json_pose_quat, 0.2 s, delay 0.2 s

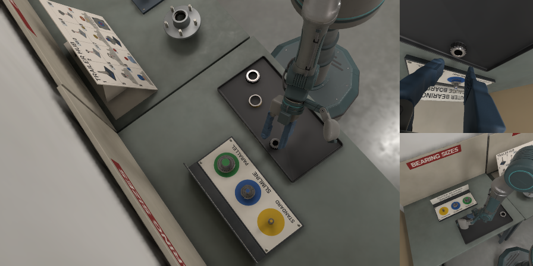R 614 193 71, 58 18 -79, -6 98 18, 46. Camera 930 335 1254, -15 -29 -94, -63 76 -14
{"arm": {"position": [0.614, 0.193, 0.071], "rotation": [0.307, -0.003, 0.947, 0.097], "gripper": 0.046}}

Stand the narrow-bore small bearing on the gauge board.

{"arm": {"position": [0.614, 0.190, 0.041], "rotation": [0.307, -0.002, 0.947, 0.096]}}
